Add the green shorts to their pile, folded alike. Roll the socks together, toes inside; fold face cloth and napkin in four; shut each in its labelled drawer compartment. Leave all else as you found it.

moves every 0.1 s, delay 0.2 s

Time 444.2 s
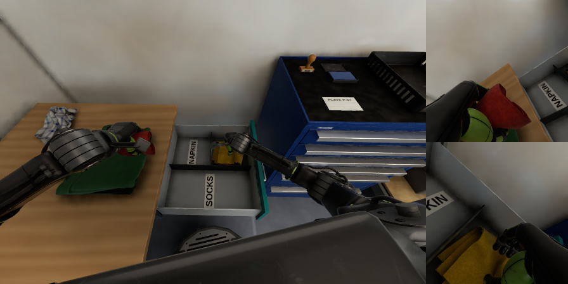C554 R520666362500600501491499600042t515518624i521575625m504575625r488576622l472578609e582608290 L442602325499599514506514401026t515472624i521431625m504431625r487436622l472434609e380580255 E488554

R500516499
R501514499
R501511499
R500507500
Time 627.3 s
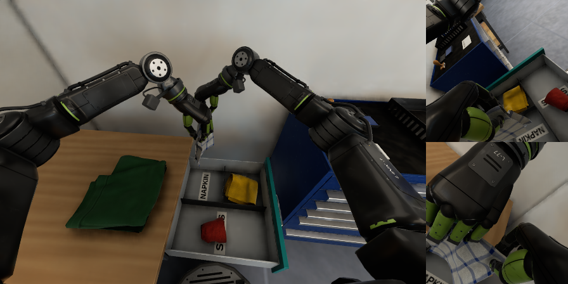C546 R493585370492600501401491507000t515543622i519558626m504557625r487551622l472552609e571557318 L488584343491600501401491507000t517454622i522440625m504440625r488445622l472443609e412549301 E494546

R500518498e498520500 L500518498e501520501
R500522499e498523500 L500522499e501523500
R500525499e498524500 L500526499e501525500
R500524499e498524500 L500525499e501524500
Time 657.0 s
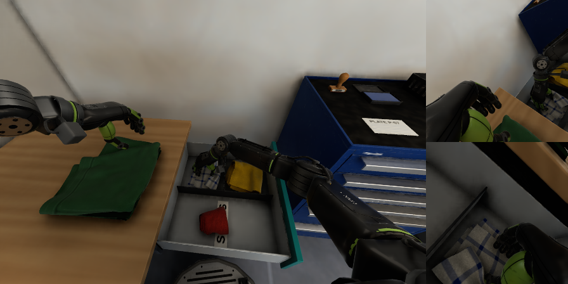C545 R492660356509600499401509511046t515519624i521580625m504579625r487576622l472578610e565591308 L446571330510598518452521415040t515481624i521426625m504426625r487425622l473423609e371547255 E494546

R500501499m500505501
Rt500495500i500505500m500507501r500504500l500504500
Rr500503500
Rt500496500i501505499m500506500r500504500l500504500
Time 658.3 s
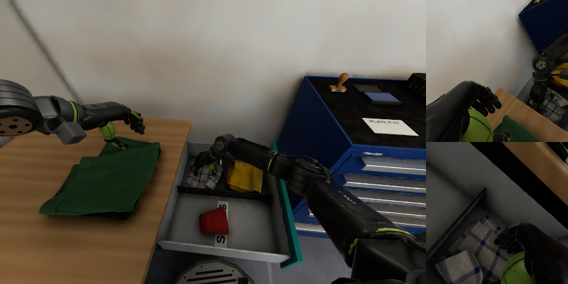C545 R491659357510600499401510511064t515509624i521588626m504588625r487586622l472587610e564590309 L446571330510598518452521415040t515481624i521426625m504426625r487425622l473423609e371547255 E494546

Rt501512499i500493500m500496500r500498500l500499499
Rt500507499r500497500l500497499
Ri500495500m500496500r500495500l500495500
Rt499490501i500500499m500498500r500501500l501500500
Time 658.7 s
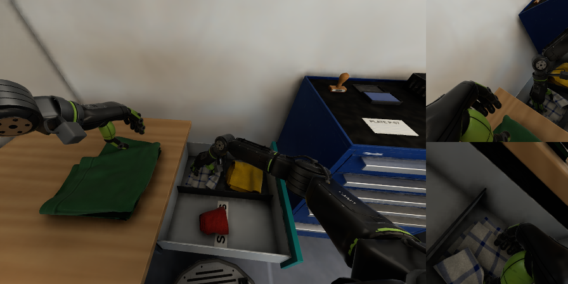C546 R491659356510600499401510511051t516519624i521585626m504586625r487583622l472585610e564590308 L446571330510598518452521415040t515481624i521426625m504426625r487425622l473423609e371547255 E494546

Rt499487501i500504500m500502501r500505500l501504501
Ri500505500m500504501r500506500l501504500
Ri500505500l500503500
Ri500504500m500504500l500502499
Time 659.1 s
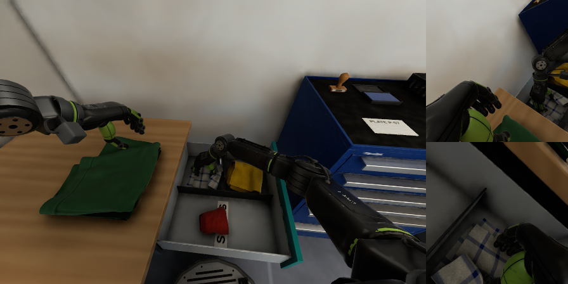C546 R491659356510600499401510511054t515514624i521582625m504582625r487582622l473584610e564590308 L446571330510598518452521415040t515481624i521426625m504426625r487425622l473423609e371547255 E494546

Rm500504500
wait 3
Rt500498500i500502500m500503501r500502500l500501500
Rt500496500i500505500m500506501r500504500l500504500
hold
Rt500495500i500507500m500508501r500505500l500504499
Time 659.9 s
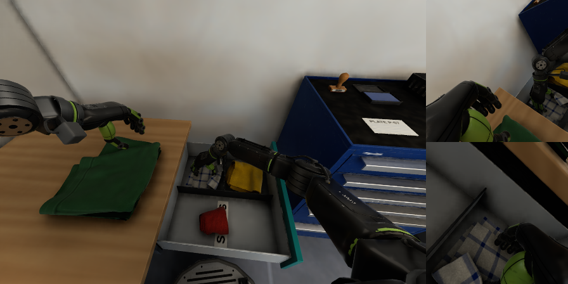C546 R491659356510600499401510511063t515509624i521587625m504586625r487586622l473588609e564590309 L446571330510598518452521415040t515481624i521426625m504426625r487425622l473423609e371547255 E494546

R502502499500500500500t500495500m500508500r500503500
Rt501493500i500507500m500509500r500504500l500503499
Rt500496500i500505499m500508500r500503500
Rt500496500i500505499m500508500r500505500l500503499
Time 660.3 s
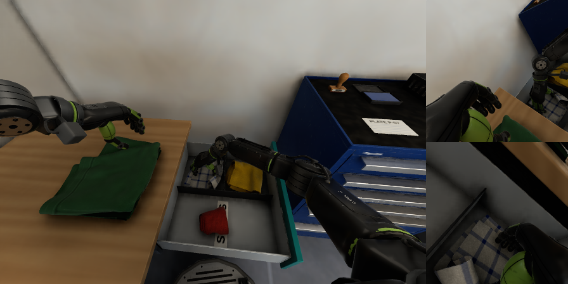C545 R491659357510600499401510511073t515504624i521592626m504591625r487591622l473593608e565591308 L446571330510598518452521415040t515481624i521426625m504426625r487425622l473423609e371547255 E494546

R502501499m500507500l500503499
Rt500497500i500502500m500508500r500504500l500504498
Ri500500501r500503500
Rt500496500i500501501m500506500r500504500l500504498
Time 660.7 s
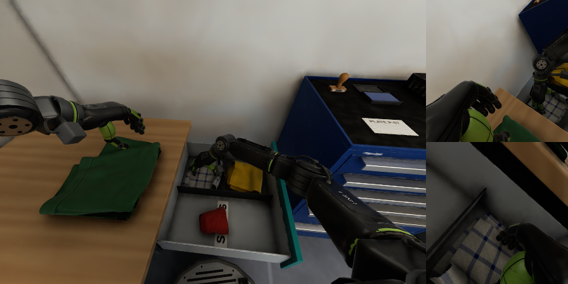C545 R491659357509600499401509511086t515498624i521599625m504598625r487596622l473595607e565591308 L446571330510598518452521415040t515481624i521426625m504426625r487425622l473423609e371547255 E494546

R502501499500500500500
Rt500496499i500503499m500505500r500504500l500503498
Rr500503500
Rt500496499i500504499m501504500r500504500l500503499
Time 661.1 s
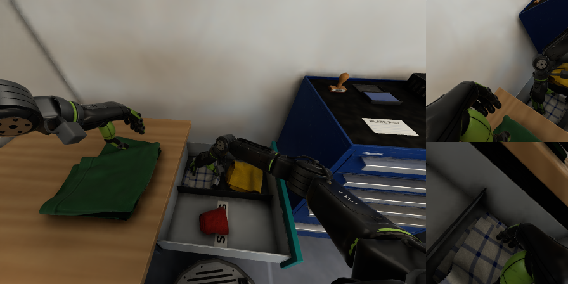C546 R491659356509600500401509511095t515493624i521602625m504605625r487600622l472601604e565591308 L446571330510598518452521415040t515481624i521426625m504426625r487425622l473423609e371547255 E494546

Ri500502500m501503501
Ri500501500r500503500
Rl500501500
Rm500499501
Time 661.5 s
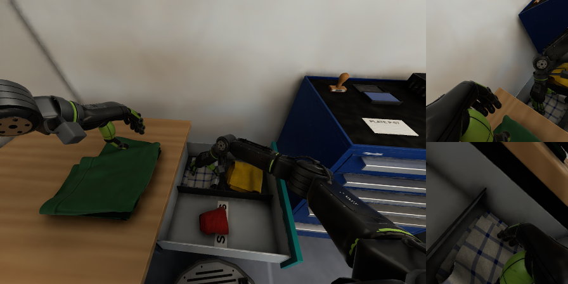C546 R491659356508600500401508511096t515489623i521606624m504609625r487605622l472603603e566591308 L446571330510598518452521415040t515481624i521426625m504426625r487425622l473423609e371547255 E494546

Rm500498500
Rm500497500
Rm500497500
Rm500496501
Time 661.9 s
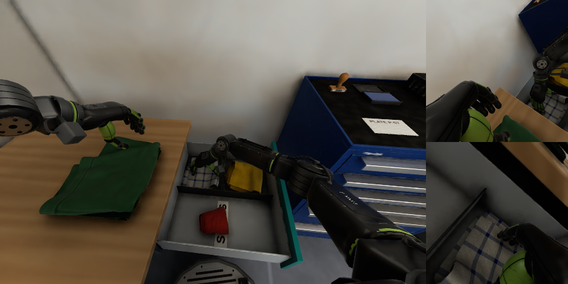C546 R491659357508600500401508511096t515489623i521605624m504609625r487607622l472604602e566591308 L446571330510598518452521415040t515481624i521426625m504426625r487425622l473423609e371547255 E494546

R502500499t501501500i500499500r500495500l500497502
R502496499t501505502i500497501m500496501r500494500l500496502
R502492499t500512503i500492502m500492500r500492500l500494503
R501487499500500500500t500512503m500493500
R501485499500500501500t500510502i500494502m500495500r500496500
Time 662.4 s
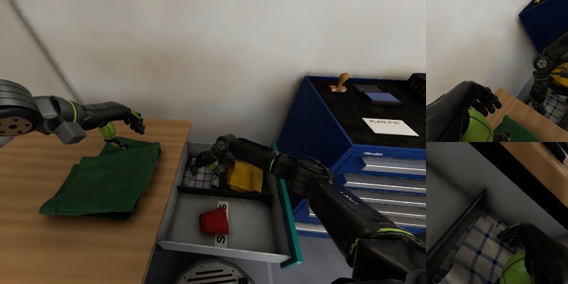C546 R492658356509600499401509511096t515492624i521603625m504606626r487601622l472601604e566591308 L446571330510598518452521415040t515481624i521426625m504426625r487425622l473423609e371547255 E494546

R502487499500500502500t500516501i500491501m500494500l500498501
R503490497500500502500t500515501i500492501e507495502
R503492496500500502500t500493498i500502498m500497500
R503492495500500502500t500488497i500505498m500496500r500496500l500497501
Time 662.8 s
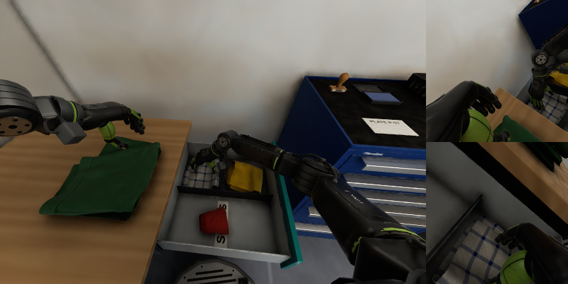C546 R492653356507600499401507511077t515505627i521595627m504599625r487597622l472598606e569589309 L446571330510598518452521415040t515481624i521426625m504426625r487425622l473423609e371547255 E494546

R504491494500500502500i500503498
R505491494500500502500t500497499i500497500m500495500r500496500l500495502
R506492494500500502500t500503500i500496500m500496500r500496500
R505492493500500502500t500505500i500495500m500495500r500496500l500495502
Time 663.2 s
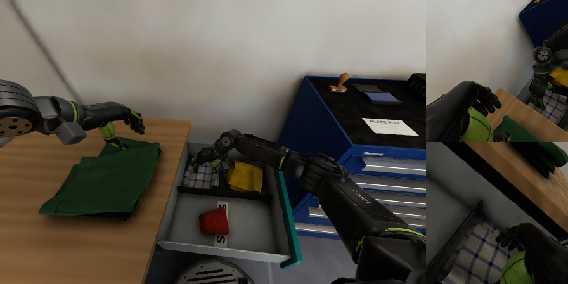C546 R493650354504600500401504511078t515500624i521594625m504593625r487593622l472594607e573588308 L446571330510598518452521415040t515481624i521426625m504426625r487425622l473423609e371547255 E494546

R505493493500500502500t500504500m500495500r500496500
R504495493500500502500t500504500i500496500m500495500r500495500l500494501
R504496494500500502500t500504500i500495500m500495500r500495500
R504497494501500502500t500509500i500490500m499495500r500495500l500495500
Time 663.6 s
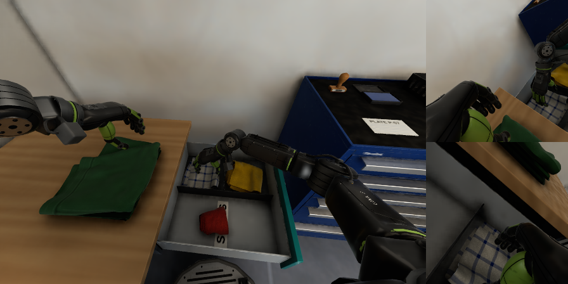C546 R495647351502600500401502511069t515505625i521589625m504587625r487589622l472589609e578587307 L446571330510598518452521415040t515481624i521426625m504426625r487425622l473423609e371547255 E494546

R504497494501500502500t500509500i500495500m499495500r500495500l500496500
R504497494t500508500i500495500m500495500r500495500l500496500
R504498494500500502500t500503500i500495500m500495500r500495500l500496500
R504498493t500503500m500495500r500495500l500496500
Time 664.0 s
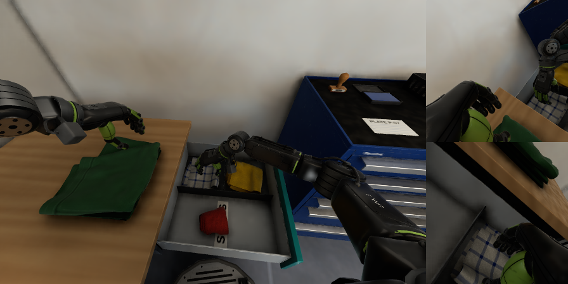C546 R496646349499600501401499511054t515512625i521581625m504581625r487583622l472582609e581588305 L446571330510598518452521415040t515481624i521426625m504426625r487425622l473423609e371547255 E494546

R504498493500500501500t500503500i500495500m500495500r500495500l500496500
R504498493500500502500t500510500i500495500m500495500r500495500l500496500
R504499493500500502500t500504500i500495500m500495500r500494500l500496500
R504498493500500502500t500504500i500495500m500495500r500494500l500496500
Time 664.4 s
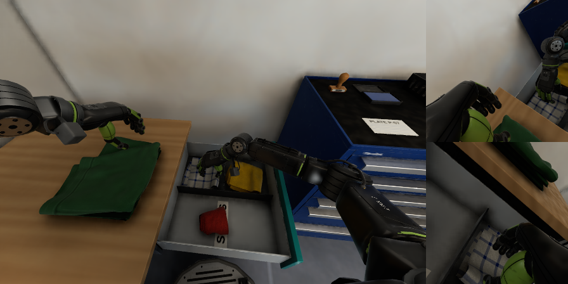C546 R498645346496600501401496511042t515518625i521575626m504574625r487576622l472577609e584588304 L446571330510598518452521415040t515481624i521426625m504426625r487425622l473423609e371547255 E494546

R504499494t500505500i500494500m500495500r500494500l500495500
R503499494500500501500i500494500m500495500r500494500l501495500
R502499495t500505500i500495500m500496500l501495500
R502499497t500506498i500496499
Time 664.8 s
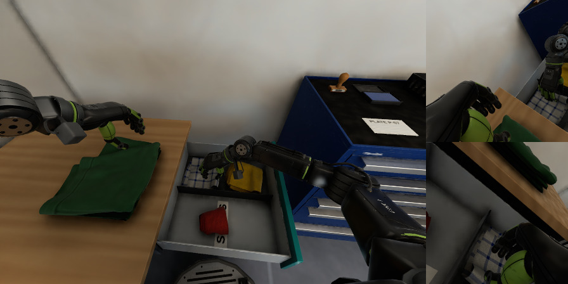C546 R499645343494600501401494511028t515525625i521568626m504568625r487568622l472571609e588589302 L446571330510598518452521415040t515481624i521426625m504426625r487425622l473423609e371547255 E494546

Rt501514496i500493498m500496499
R501499499t500501500i501500500m500499500
Rt499497501i500502501
hold
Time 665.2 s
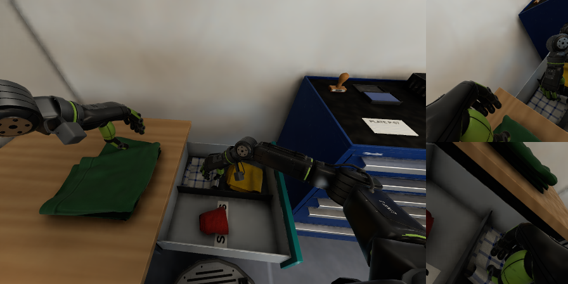C546 R499645343494600501401494511012t516535622i521561624m504564625r487565622l473567609e589589301 L446571330510598518452521415040t515481624i521426625m504426625r487425622l473423609e371547255 E494546

Rt500498500i500501500r500499500l500499500
R501500500500500499500i500499500
R501502500500500496500r500497500l500497500
R500504500499500493500t500507499i500496499m500498499
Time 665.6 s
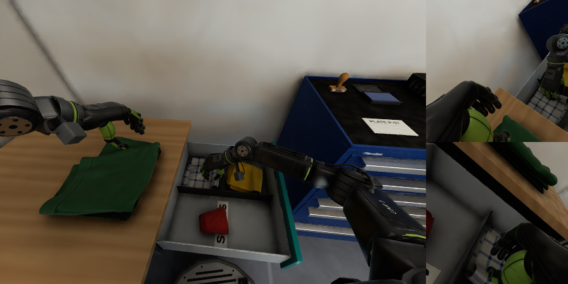C546 R499645342494600501401494511019t515530624i521564625m504564625r487565622l473567609e589589301 L446571330510598518452521415040t515481624i521426625m504426625r487425622l473423609e371547255 E494546

R500505500499500492500t500503501i500496500m500496500r500496500l500496500
R500506500499500491500
R500506501499500490500t500501500i500499500m500499500r500497500l500496500
R500505500499500491500t501513496i500493498m500496499
